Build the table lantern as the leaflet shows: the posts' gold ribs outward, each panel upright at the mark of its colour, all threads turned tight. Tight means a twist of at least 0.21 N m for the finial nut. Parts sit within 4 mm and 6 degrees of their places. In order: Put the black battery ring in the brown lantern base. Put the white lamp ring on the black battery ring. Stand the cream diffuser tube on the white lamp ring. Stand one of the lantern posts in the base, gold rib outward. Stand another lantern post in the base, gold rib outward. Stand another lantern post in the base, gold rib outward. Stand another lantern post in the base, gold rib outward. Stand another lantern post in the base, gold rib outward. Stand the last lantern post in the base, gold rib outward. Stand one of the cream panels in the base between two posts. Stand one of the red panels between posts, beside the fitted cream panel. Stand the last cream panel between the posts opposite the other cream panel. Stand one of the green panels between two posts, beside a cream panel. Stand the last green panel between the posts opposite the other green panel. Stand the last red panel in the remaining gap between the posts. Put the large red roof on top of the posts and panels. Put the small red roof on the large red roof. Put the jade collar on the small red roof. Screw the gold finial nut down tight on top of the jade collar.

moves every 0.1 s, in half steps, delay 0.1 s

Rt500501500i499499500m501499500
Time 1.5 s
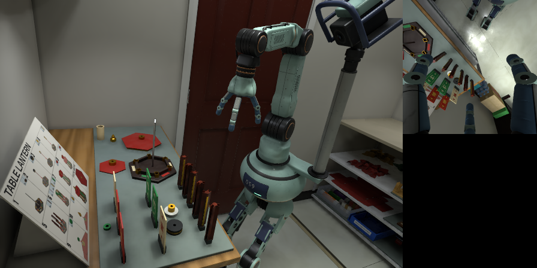C524 R541572456500600501568500427142t500418647i571541647m429541647e598506521

Ri496498501m504498501
Rt500520506i489494504m511494504
Rt500525507i489494503m511494503
Rt500525505i490494502m510494502
Rt500529502i493496501m507496501
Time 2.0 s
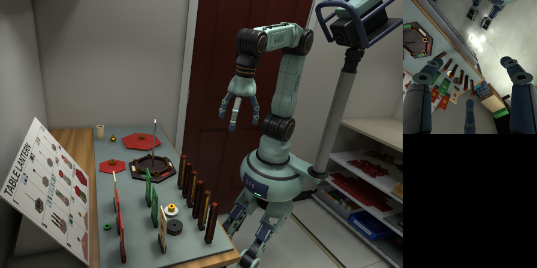C524 R541572456500600501568500427118t500439653i560535650m440535650e598506521

Rt500532497i494496500m506496500
Rt500532494i494497500m506497500
Rt500531489i495497499m505497499
Rt500529486i495497499m505497499
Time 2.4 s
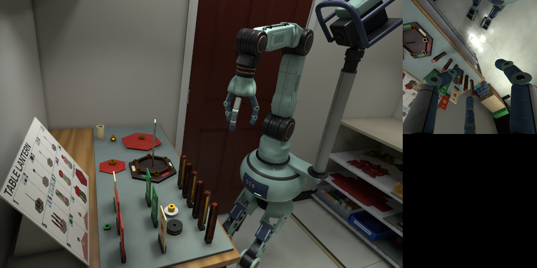C524 R541572456500600501568500427080t500477649i553530650m447530650e598506521

Rt500526483i495497499m505497499
Rt500524480i494497499m506497499
Rt500520480i495497499m505497499
Rt500516482i495497498m505497498
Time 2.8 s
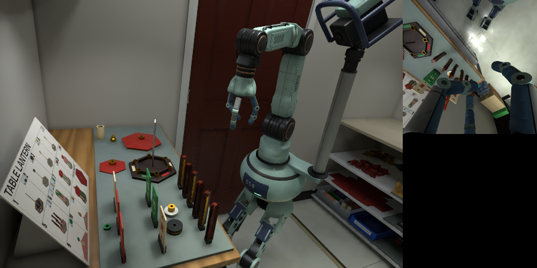C524 R541572456500600501568500427063t500512628i546527649m454527649e598506521

R500494500t500513485i495497498m505497498
R500480500t500508485e500482500
R499462498t500504492e500462500
R496450498t500500496e500452500
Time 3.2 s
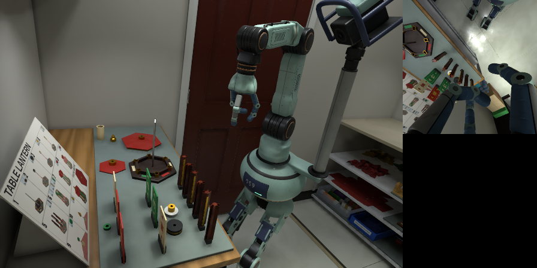C524 R541569456500600501568500427065t500528607i541523647m459523647e598505521

R496450498500500500500t500499497e501452502
R500454500e501452502
R503462501t500500496e500454500
R500470500t500500496e500454500
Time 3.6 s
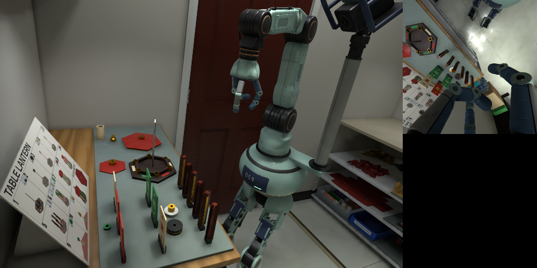C524 R541558456500600500568500427064t500527603i540523647m460523647e598494521

R500490500t500500496e499468498
Rt500500498
R504504502
R505498504500500500500t500500501
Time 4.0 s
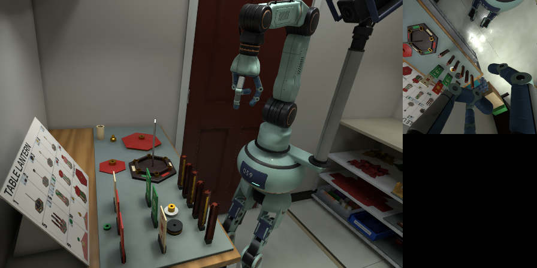C524 R540556456500600501568500427064t500527599i540523647m460523647e598487521

hold
Rt500500502
Rt500501502 B501498498
Rt500501502 B503494493
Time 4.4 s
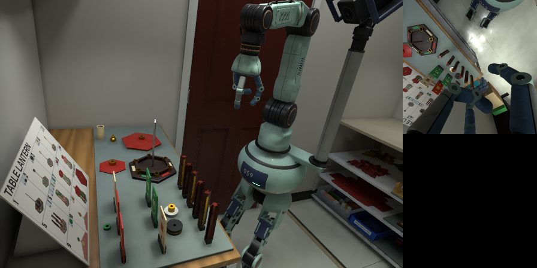C524 R541555456500600501568500427064t500528600i540523647m460523647e598488521

B505488487
Rt500500501 B507482480
B508476475
B510472470
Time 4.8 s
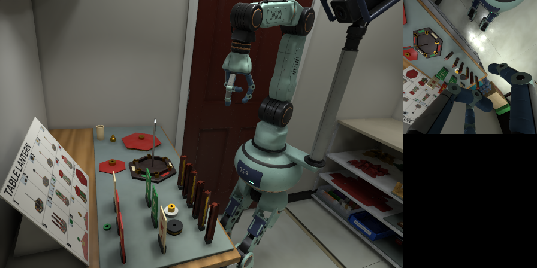C524 R532555462500600501564500423065t500528602i540523647m460523647e594488523

B511470467
B512467463
B512465462
B512464462
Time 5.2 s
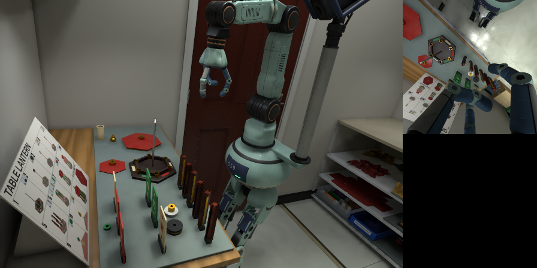C524 R513555476501600501556500417065t500528603i540523647m460523647e582488530

B512464462
B512467464
B511469466
B510472469
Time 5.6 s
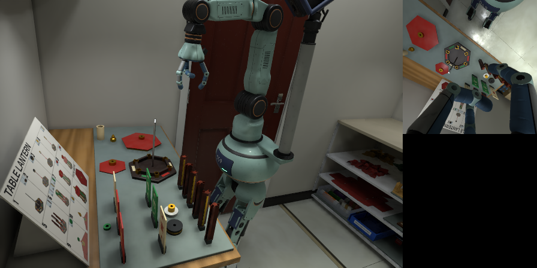C524 R495555495501600500546500411065t500528603i540523647m460523647e569488540

B509476473
B507482479
B505487485
B503492492
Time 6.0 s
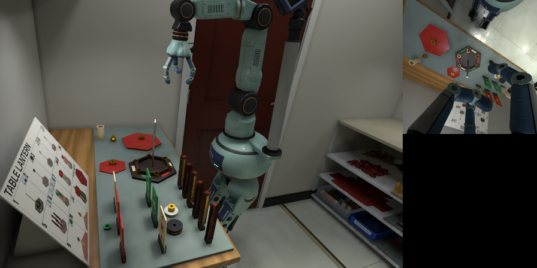C524 R483555508501600500539500408065t500528603i540523647m460523647e560488548

hold
hold
hold
hold
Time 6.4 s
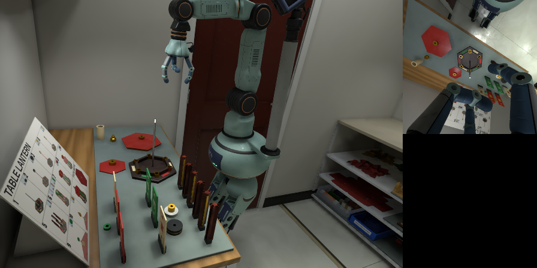C524 R483555509501600501538500408065t500528603i540523647m460523647e559488550

hold
hold
hold
hold
R502510485500496500500
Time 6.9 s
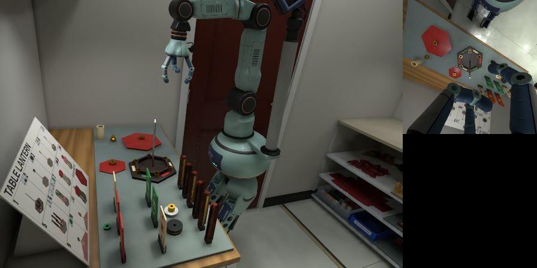C524 R482555509501600501538500408065t500528603i540523647m460523647e559488550

R504524465501492502500
R507538444501486502500
R511550427501482502500
R511556415501480502500
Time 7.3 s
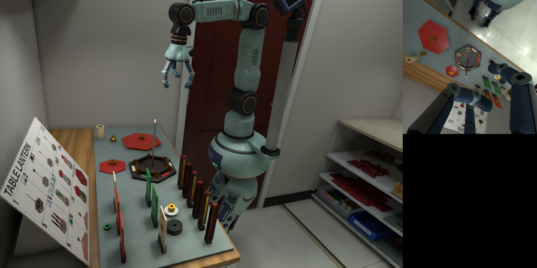C524 R483560502500600501544501410065t500528603i540523647m460523647e556488548

R511558413502480503500
R511558413502478503500
R513560412499478503500
R511558413499480503500
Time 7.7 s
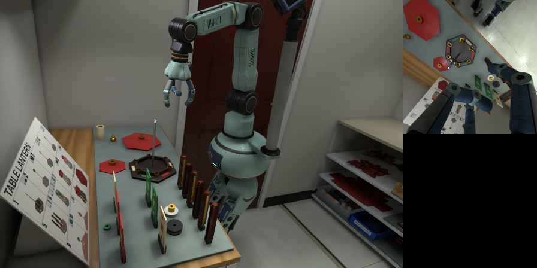C524 R486573483497600504558505418065t500528603i540523647m460523647e547489540

R510558414499480503500
R512560410501478502500
R511558413501478502500
R511560413499478503500
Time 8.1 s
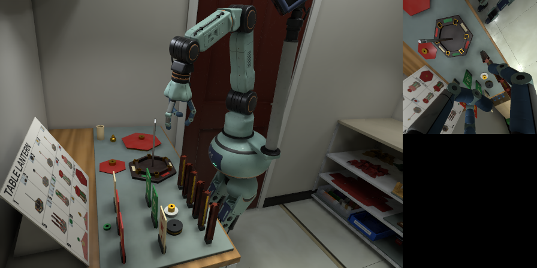C524 R488586464495600505570507429065t500528603i540523647m460523647e539493527

R511560413499478503500
R512560410500478504500
R513560412500478504500
R511560413499478503500
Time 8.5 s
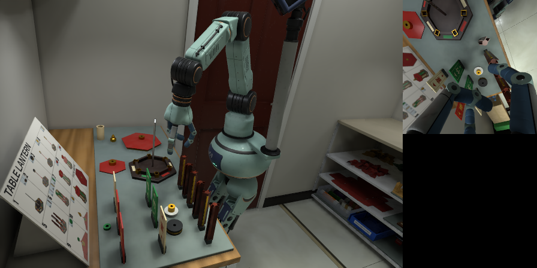C524 R491599444492600506581510442065t500528603i540523647m460523647e533501511

R510558414499478503500
R510558414499480503500
R510560414501480502500
R509568421502480503500
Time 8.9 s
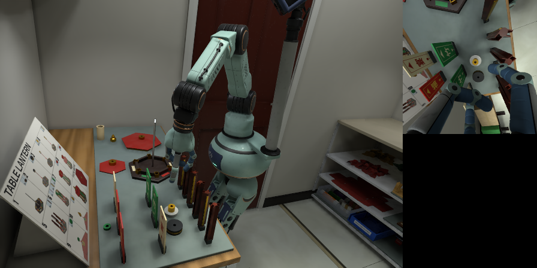C524 R494612425489599505589512456065t500528603i540523647m460523647e531513494

R509576431500482504500
R506576454499488503500
R501568476498494501500
R499552491
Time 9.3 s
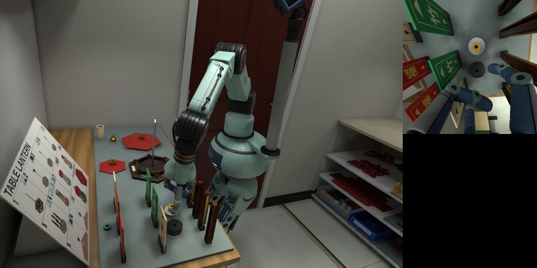C524 R496628410487599506593514468065t500528603i540523647m460523647e530527480

R499536498
R500524500
R500516500
hold
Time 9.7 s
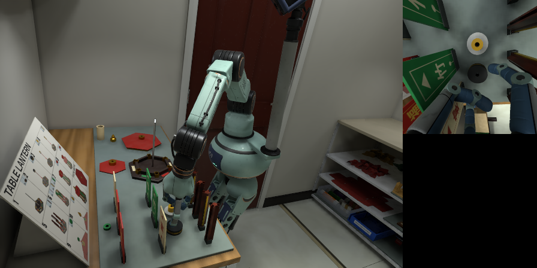C524 R496637409487599505594514468065t500528603i540523647m460523647e529532477

hold
hold
hold
R499516498
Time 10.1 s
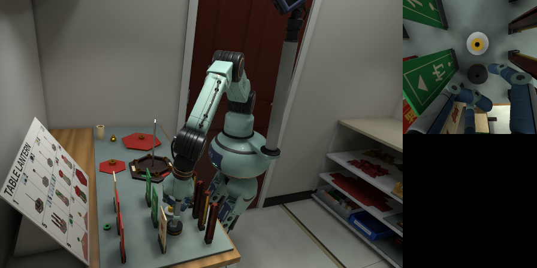C524 R496638409487599505594514468065t500528603i540523647m460523647e529532477

R498534497
R496538498
R497534499
R499524498
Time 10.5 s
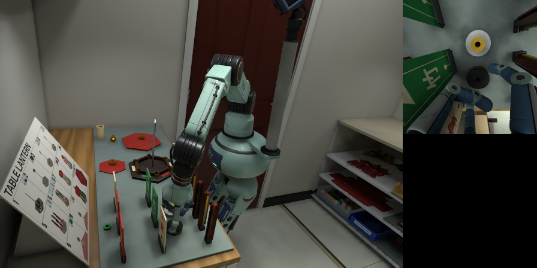C524 R495644409487599505594514468065t500528603i540523647m460523647e528536475

R499516498
R499508498
hold
hold
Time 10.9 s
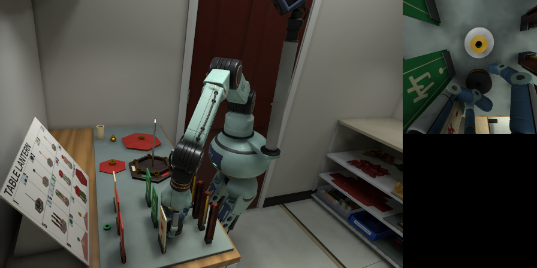C524 R495648408487599505594514468065t500528603i540523647m460523647e527538474

hold
Ri493496501m507496501
hold
Ri492496501m508496501
Ri492495500m508495500
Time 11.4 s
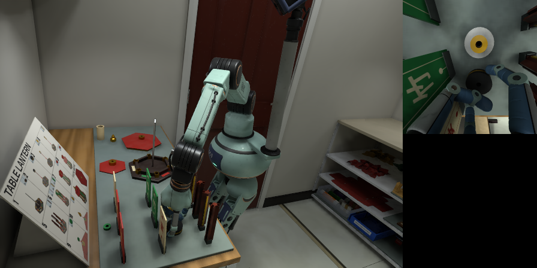C524 R495648408487599505594514468056t500528603i535520647m465520647e527538474

Ri492495499m508495499
Ri491494499m509495499
Ri489495498m510495498
Ri490497498m510497498
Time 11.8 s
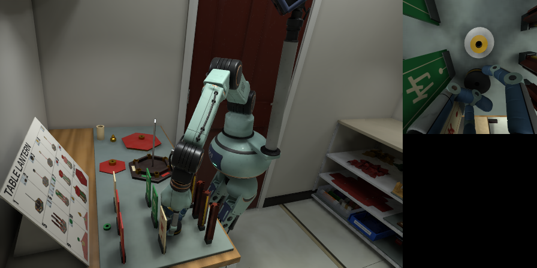C524 R495648408487599505594514468050t500528603i532515648m469516648e527538474

Ri490499498
Ri490500498
hold
hold
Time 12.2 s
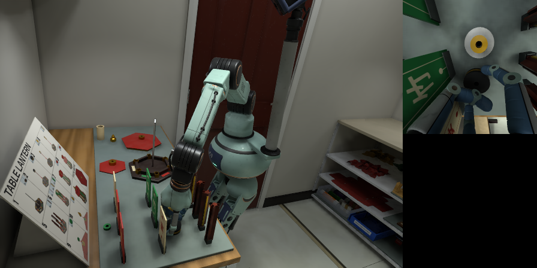C524 R495648408487599505594514468049t500528603i531515648m468515648e527538474

R500478500
R499454503
R496430517500502500500
R491416534500506500500
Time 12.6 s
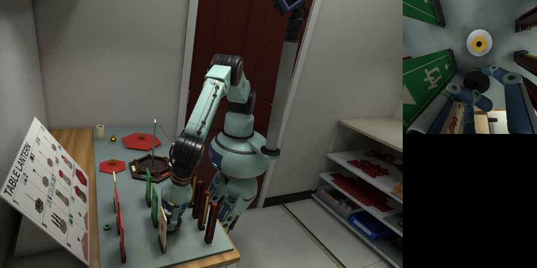C524 R495641409487599505594514468049t500528603i531515648m468515648e528535476

R480420558500514500500
R472434579502518499500
R468440588502520499500
R470442592502520499500
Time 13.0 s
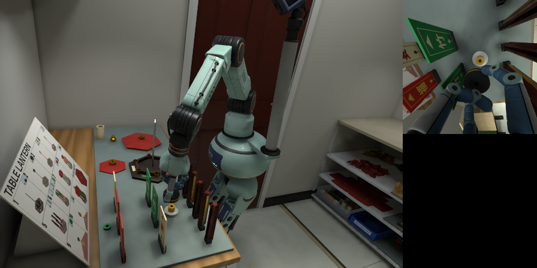C524 R490625423487599506590514458049t500528603i531515648m468515648e528521487

R470444592502520499500
R469444590502520499500
R468444588502520499500
R467442591500522500500
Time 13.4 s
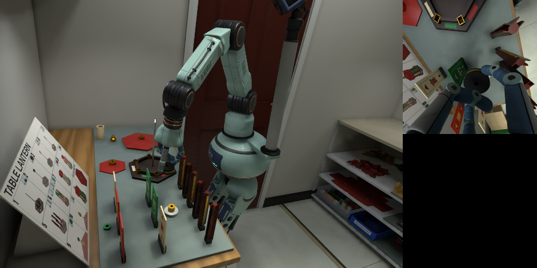C524 R483612443489599507582514445049t500528603i531515648m468515648e528508502

R469444590500522500500
R467442591503520501500
R467442591503520501500
R468444588502520499500
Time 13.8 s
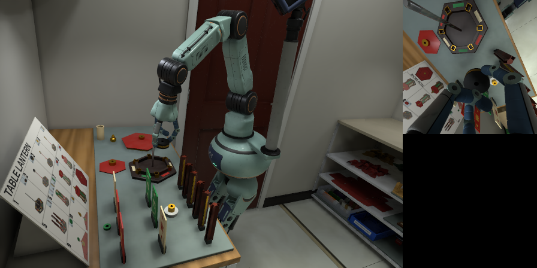C524 R476600463489599509573514433049t500528603i531515648m468515648e530499517

R469442593502520499500
R470444587502520499500
R472450579503518501500
R474456568503516501500
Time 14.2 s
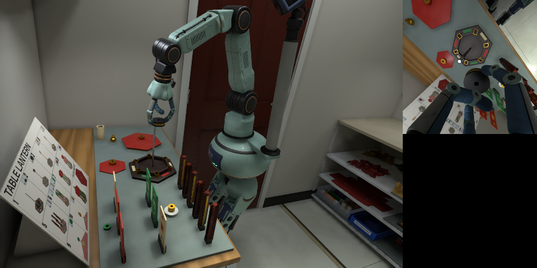C524 R469587483492599510562513422049t500528603i531515648m468515648e535494530

R483470548502512499500
R488478534502508499500
R492486521501504502500
R494492513501502502500
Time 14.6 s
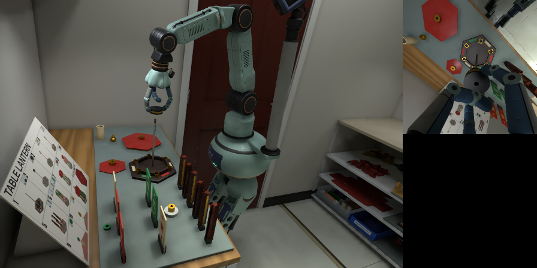C524 R466581493493599511555513418049t500528603i531515648m468515648e537492535

R497496507
hold
hold
hold
R501518497
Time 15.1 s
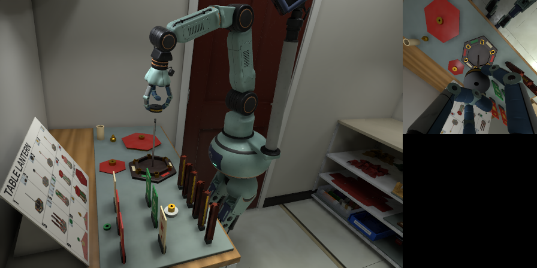C524 R465580494492599511555514418049t500528603i531515648m468515648e538492536

R502534496
R502538496
R501534497
R502530499
